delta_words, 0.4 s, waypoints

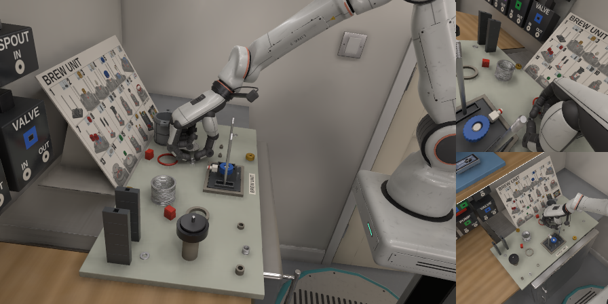R -42 471 733, 4 99 -13, -95 0 -30, 0, tips 24 50 155, 26 79 157, 9 62 105, -14 57 93, -30 56 84. Base. Camera 1342, 6 51 86, 99 -12 0

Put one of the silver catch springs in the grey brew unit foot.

R up 20 cw 3 open 1t500507497i501494497m500499491r500500493l501501493 B500500500
